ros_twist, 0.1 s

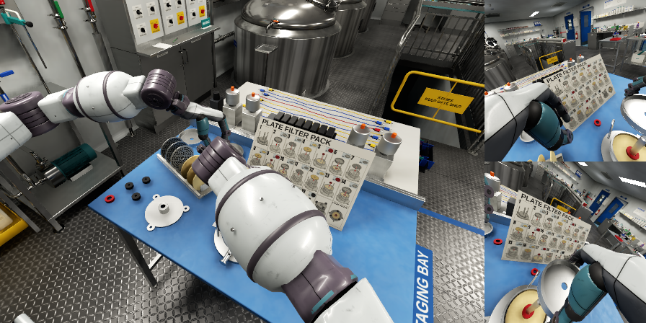R 643 -315 219, 1 -2 -100, 85 -53 1, 119, tips 21 -7 153, 30 139 147, 6 138 149. L 757 -110 257, -13 -34 -93, -93 36 0, 17, tips 21 -39 154, 30 -77 154, 6 -77 154. Base. Camera 243 -471 773, 65 34 -68, 48 -88 2

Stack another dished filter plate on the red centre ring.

right_twist: {linear: {x: -0.032, y: 0.109, z: -0.030}, angular: {x: 0.01, y: 0.01, z: 0.06}}
right_gripper: {position: 0.110}
right_thumb: {thumb_x: 0.000, thumb_y: 0.000, thumb_z: 0.000}
right_index: {index_x: 0.000, index_y: 0.000, index_z: 0.000}
right_middle: {middle_x: 0.000, middle_y: 0.000, middle_z: 0.000}
left_twist: {linear: {x: 0.000, y: 0.000, z: 0.000}, angular: {x: 0.00, y: 0.00, z: 0.00}}
left_gripper: {position: 0.018}
left_thumb: {thumb_x: 0.000, thumb_y: 0.000, thumb_z: 0.000}
left_index: {index_x: 0.000, index_y: 0.000, index_z: 0.000}
left_middle: {middle_x: 0.000, middle_y: 0.000, middle_z: 0.000}
cmd_vel: {linear: {x: 0.000, y: 0.000}, angular: {z: 0.00}}
